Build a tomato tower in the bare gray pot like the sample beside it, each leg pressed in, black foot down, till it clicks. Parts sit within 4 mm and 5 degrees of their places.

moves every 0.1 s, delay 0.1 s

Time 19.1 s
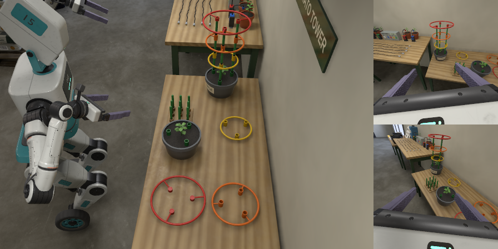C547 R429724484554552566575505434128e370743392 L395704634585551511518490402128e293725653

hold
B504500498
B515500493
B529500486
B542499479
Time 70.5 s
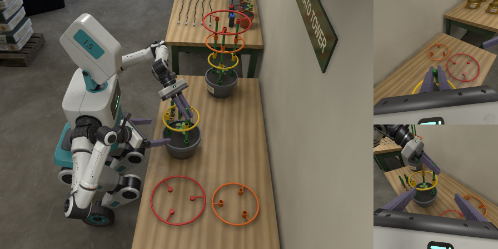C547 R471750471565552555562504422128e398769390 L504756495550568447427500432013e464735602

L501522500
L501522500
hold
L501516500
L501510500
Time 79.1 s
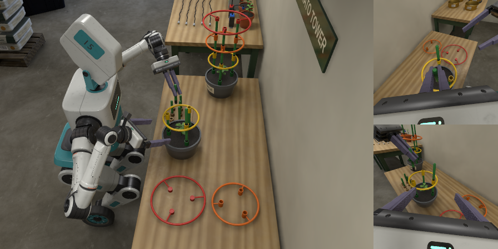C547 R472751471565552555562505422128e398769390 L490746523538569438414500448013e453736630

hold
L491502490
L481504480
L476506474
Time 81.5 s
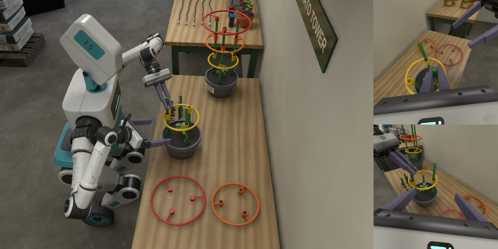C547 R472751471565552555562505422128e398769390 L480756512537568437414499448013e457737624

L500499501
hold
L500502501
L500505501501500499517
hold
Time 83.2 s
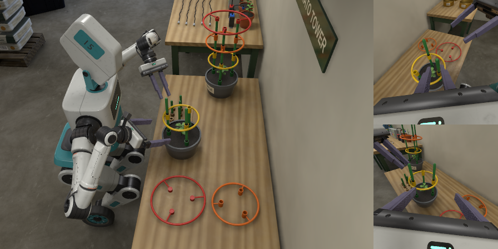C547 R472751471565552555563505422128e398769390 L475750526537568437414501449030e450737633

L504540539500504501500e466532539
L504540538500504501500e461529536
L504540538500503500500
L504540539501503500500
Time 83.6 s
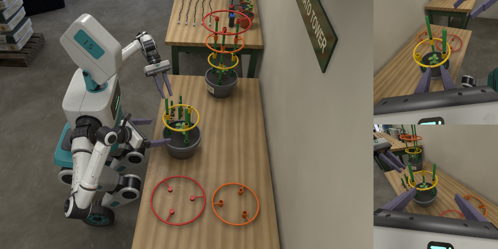C547 R472751471565552555563505422128e398769390 L476766543533568435411500454030e436750650

L504540539501503500500
L505540539501503500500
L505540539501503500500
L504538538500503500500
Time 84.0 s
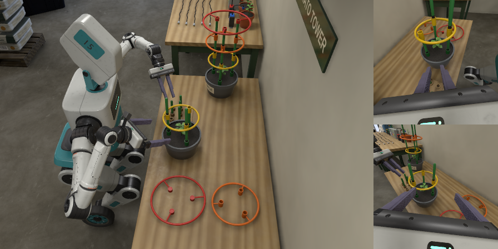C547 R472751471565552555563505422128e398769390 L478784560531569434409500458030e415757661

L503532532500503500500
L503525524501502500500
L502514513
L500504504501501500500
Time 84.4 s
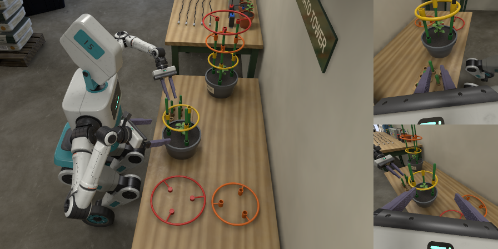C547 R472751471565552555562505422128e398769390 L480797573528569433408500461030e402757664

hold
hold
L501513497
L502527495
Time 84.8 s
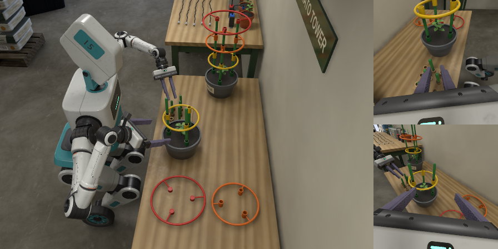C547 R472751471565552555562505422128e398769390 L480797573528569433408500462030e401757664

L503532494
L503530494
L502524495
L501516497
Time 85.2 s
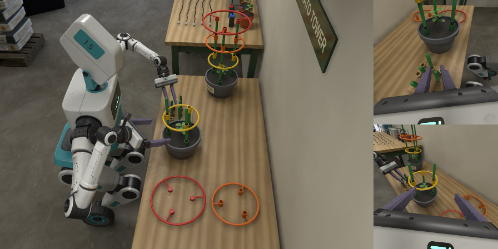C547 R472751471565552555562505422128e398769390 L481811570527569433407500462030e404760663

L500508499
hold
L500500500
L500499500500500500470
hold
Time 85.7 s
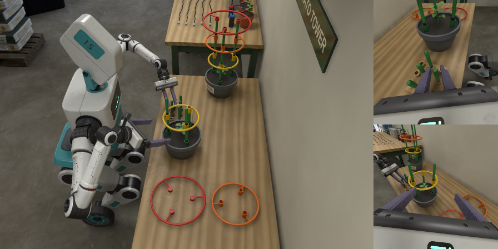C547 R472751471565552555562505422128e398769390 L481814570528569433408500462030e405761663

L500500500
hold
hold
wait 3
L500485500
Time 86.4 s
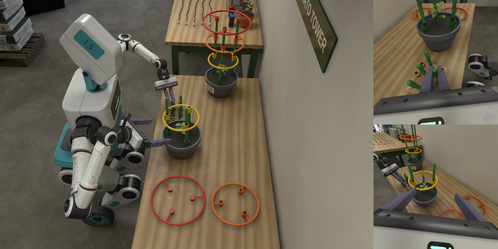C547 R472751471565552555562505422128e398769390 L481814570528569433407500462013e405761663

L500468499500499500500
L502457496500498500500
L505454492500497500500
L509452485500494500500e521496496
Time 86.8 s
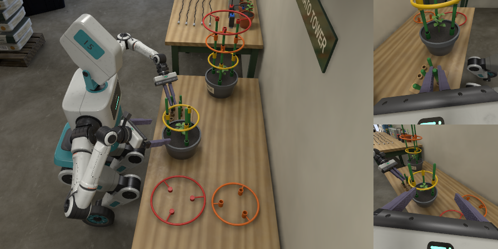C547 R472751471565552555562505422128e398769390 L481802569529569434408500460013e405759663

L513452480500491500500e531494492
L518454477500490500500
L522456476499490500500
L525458476499489500500
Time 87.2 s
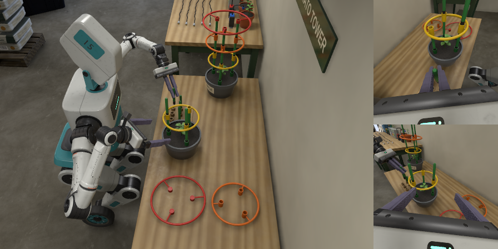C547 R472751471565552555562505422128e398769390 L487781561536570438413500450013e418757660

L528459476500489500500
L530460476500489499500
L531461476499489499500
L532463476499490499500
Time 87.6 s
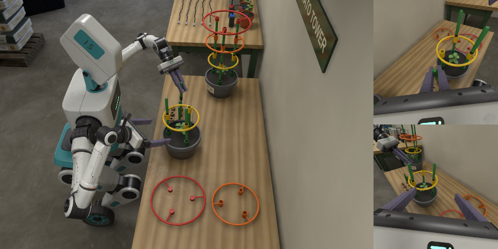C547 R472751471565552555562505422128e398769390 L499763551545570444422500437013e438751648

L532465478500490500500
L527471482500491500500
L520479486500494499500
L512489493500497499500
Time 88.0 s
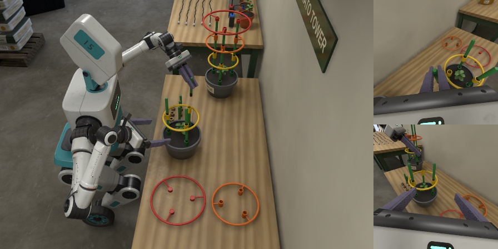C547 R472751471565552555562505422128e398769390 L512748541553570451432500426013e451740633

hold
hold
hold
hold
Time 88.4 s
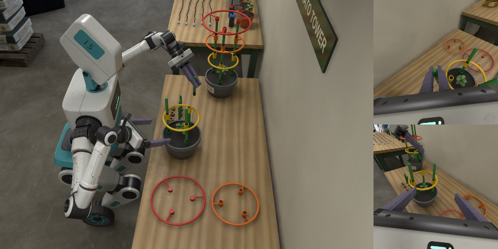C547 R472751471565552555562505422128e398769390 L515745539554569453434500425013e453738630

hold
L494502487
L488504474
L485506468500499499500
L485508469
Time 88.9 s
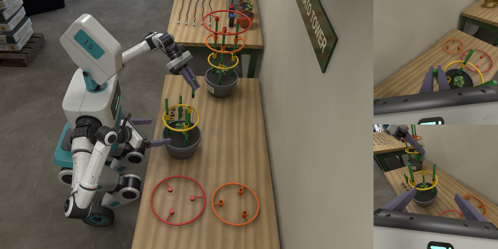C547 R472751471565552555562505422128e398769390 L512746534554569453434500425013e455737627

L490511480
L496513492
L499513499499501501500e499504504
L500511500
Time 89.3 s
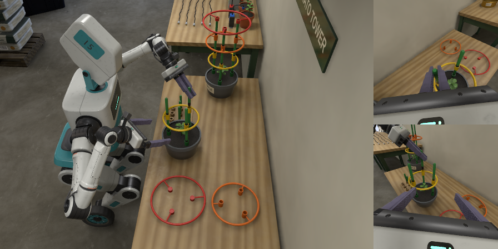C547 R472751471565552555562505422128e398769390 L508751525556569453435501424013e457737623

L500511501
L500513500
L500514500
L500513500
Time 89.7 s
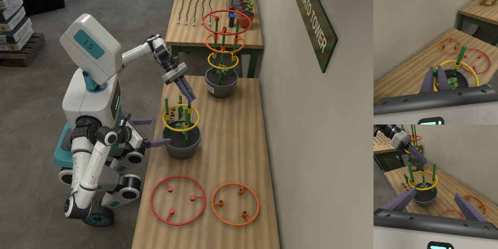C547 R472751471565552555562505422128e398769390 L508756525555569452434499424013e457740625

L500518500
L500523500
L501523500502500502500
L501522500
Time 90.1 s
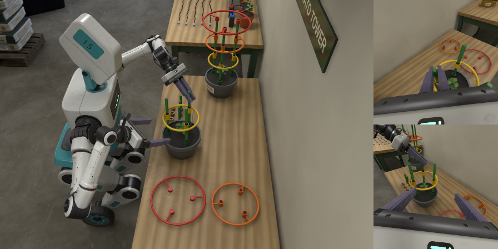C547 R471750471565552555562504422128e398769390 L508756525556567451435500424013e457741626

L501517500
L501510500
L501503500
L500496500
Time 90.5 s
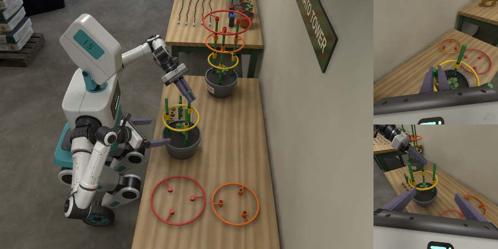C547 R471751471565552555562505422128e398769390 L508756525556568452434500424013e457741625

L500495500
hold
hold
hold
L499502501
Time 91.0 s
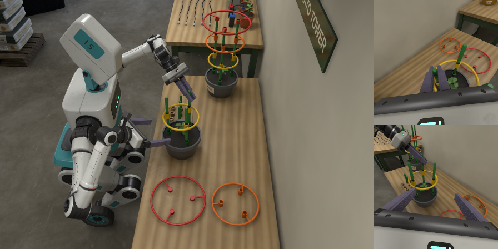C547 R472751471565552555562505422128e398769390 L508755525555569453435500424013e457739624

L499505501500500500517
hold
L500502500
hold
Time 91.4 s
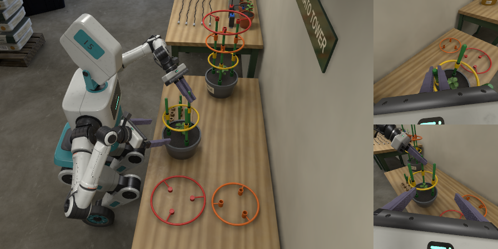C547 R472751471565552555562505422128e398769390 L508756525555568452435500424015e457740625

hold
hold
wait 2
R509508492500502500460 L492488507
R520517483499503501460 L484477516
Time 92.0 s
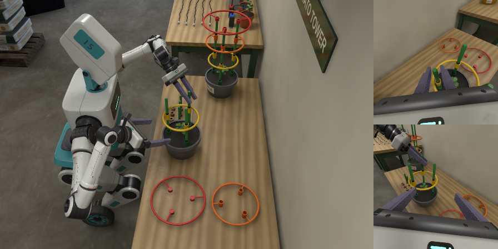C547 R472751471565552555562505422128e398769390 L508757525555569453435500424030e457740625

R528523477499504501460 L481479525500499500500
R532527473499505501500 L481491531
R534529471499506501460 L487511536500498500500
R534528471498506501460 L492530539500497500500
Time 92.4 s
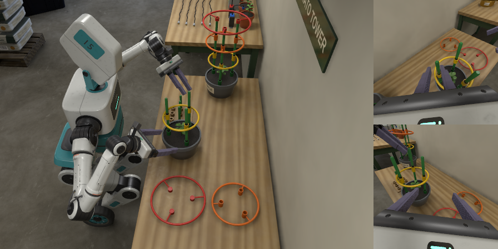C547 R483760462567553551558505419100e398778392 L500749535556569453435500424030e452738632

R535528471498506502460e496501500 L495540540500497501500
R535528471498506502463e496497498 L496540540500497501500
R534528471498506501500 L496540540500497501500
R534528471498506501500 L495541540501496500500
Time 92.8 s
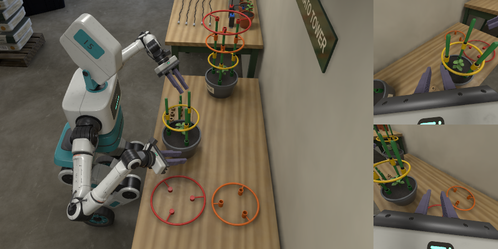C547 R498772449570556545551505414025e397780393 L498764552558568455439500421030e438748648

R534527471498506501500 L495540539501496500500
R535527470499506501500 L495540539500497500500
R535527470499506500500 L496540540500497501500
R534527470498507500500 L496538539500497501500
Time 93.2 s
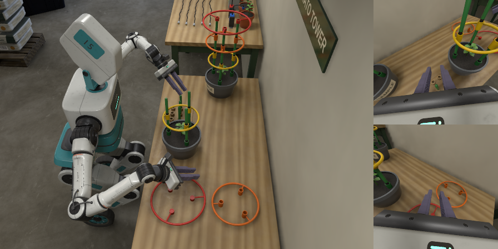C547 R513785437572558538544504410025e399778393 L495782570560568458443500418030e418756660

R534527471498507501500 L496532533500497500500
R535527471499506501500 L497524525
R535527471499506501500 L498514513
R535527471499506501500
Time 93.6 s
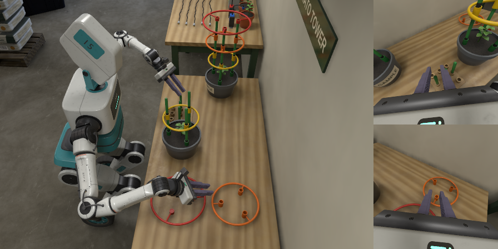C547 R528797424574560530536503407025e408782396 L494796584562568461446500416030e400756664

R535527471498506501500
R534527470498506501500
R534526470498506500500
R534525471499506500500
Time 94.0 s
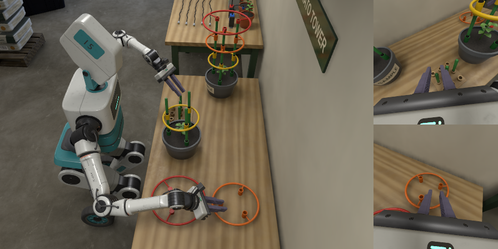C547 R543810411574563523529502404025e420787403 L493797585561568461446500416030e399755664

R528521476499506500500
R521515482499505500500
R512506489
hold
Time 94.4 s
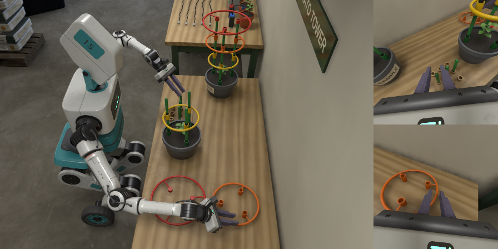C547 R555820401575564517522501402025e432787410 L493797585561569461446500416030e399755664

R500499499
hold
R501501500
R508508502
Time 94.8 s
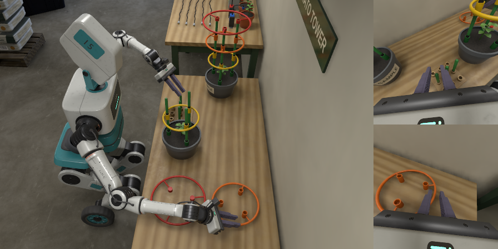C547 R556820401576563516521500402025e433787410 L493797585561569461446500416030e399755664

R515517505
R518521506
R517521505
R514517503
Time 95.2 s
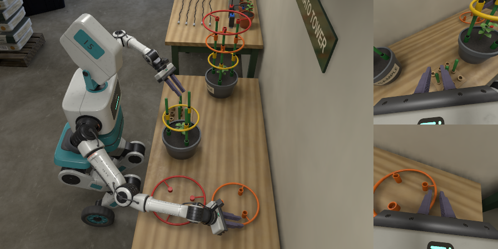C547 R561827402576563517521500402025e439787415 L493797585561569461446500416030e399755664

R510512502
R505505501
hold
hold
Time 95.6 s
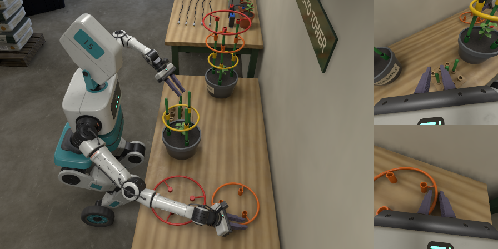C547 R565832403576563517521500402025e445785420 L493797585561569461446500416030e399755664

R500500500499500500475
hold
hold
hold
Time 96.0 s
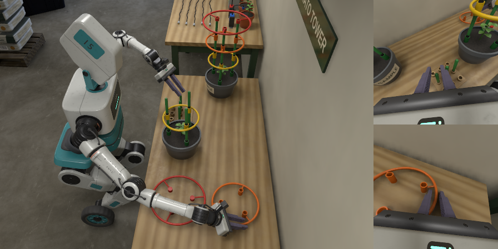C547 R566832403576563516521499402025e445786420 L493797585561569461446500416030e399755664

hold
hold
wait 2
R499485501
R499469503
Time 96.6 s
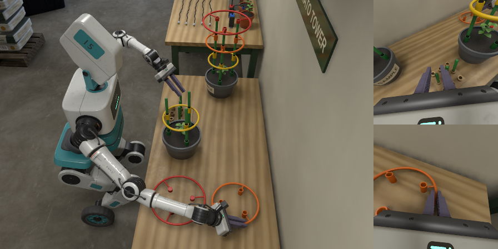C547 R565832403576564516521499402009e445786420 L493797585561569461446500416030e399755664

R496459508501501501500e491497490
R493455515
R491453519500501500500
R490453522500501500500
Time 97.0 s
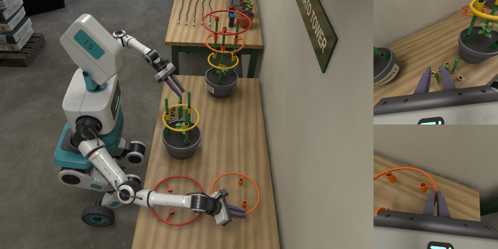C547 R563813408575564515520500402009e441784416 L493797585561569461446500416030e399756664

R489454523
R489453523501501500500
R490453523
R490452523500501500500
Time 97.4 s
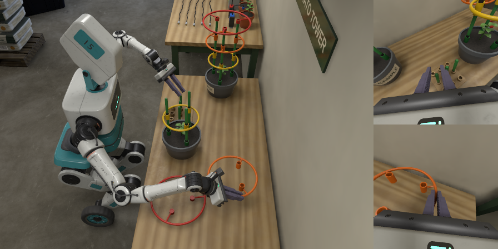C547 R558793418576564513517500402009e438781411 L493797585561569461446500416030e399756664

R490452523500501500500
R489453522500501500500
R489454523501501500500e513485507
R488454524501501500500
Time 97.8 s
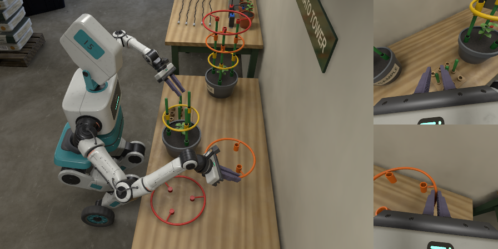C547 R554772427576564511516499401009e441774411 L493797585561569461446500416030e399756664

R486456526500501500500
R483458528500502500500
R479462530
R476465531501501500500
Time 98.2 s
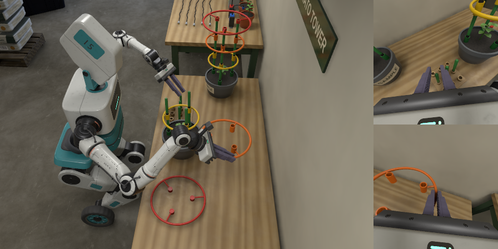C547 R547753439577564509513499401009e447766414 L493797585561569461446500416030e399755664

R473470533500501500500
R471474534500501500500
R468478536500501500500e506484506
R466482536501501501500e501477501 Le500500500
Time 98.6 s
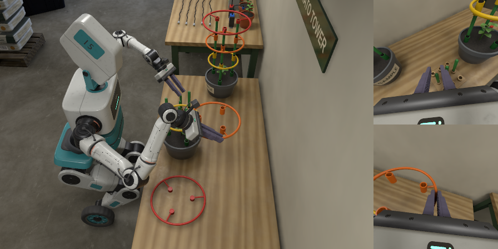C547 R534740454577563508511499401009e450760418 L493797585561569461446500416030e399755664

R464487536501501501500e497473497
R463491536e494472495
R463493536500501500500e493469496
R462495536e494467500
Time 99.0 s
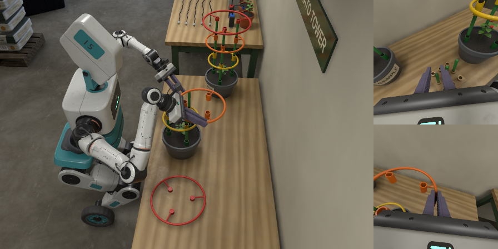C547 R518735469577563506509499400009e450749417 L493797585561569461446500416030e399756664

R461496537501501501500e493464502
R463496536501501501500e494462507
R469496530e493466508
R477498522501500501500e492472506
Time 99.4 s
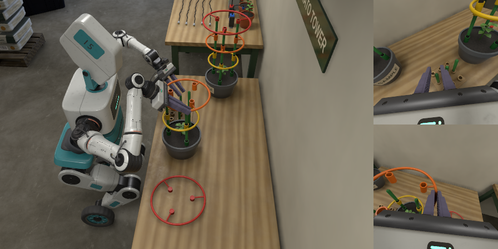C547 R502733485578563504506498400009e447733418 L493797585561569461446500416030e399755664

R488499511501500501500e495484504
R496499504e498495501
hold
hold
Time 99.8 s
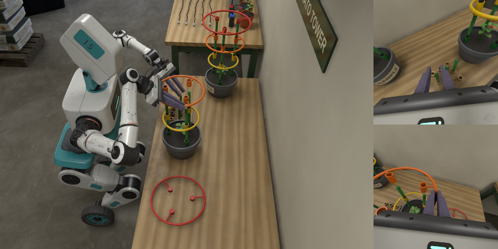C547 R497732489577564504506499400009e445725420 L493797585561569461446500416030e399756664

hold
R500500500
R500505500
R500512500e494500493
R500516500501500500500e492499491
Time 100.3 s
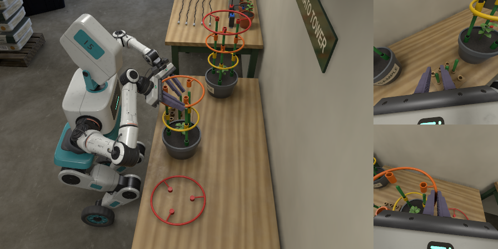C547 R497734489577564504506499400009e445726420 L493797585561569461446500416030e399756664

R499514499
R499513500
R500511500
R500509500
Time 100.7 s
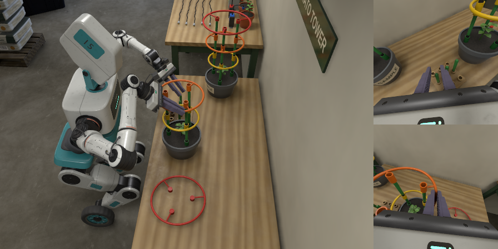C547 R497740489577563505506500400009e443727417 L493797585561569461446500416030e399755664

R500509500
R500510500
R500509500
R500507500
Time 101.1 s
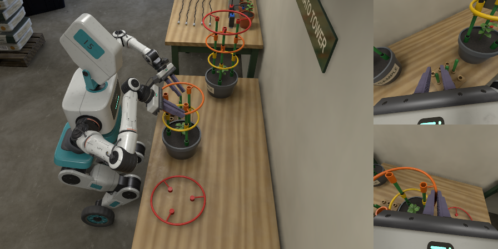C547 R497744489577563505506500400009e443729416 L493797585561569461446500416030e399755664

hold
hold
R500501500500500500516
hold
hold
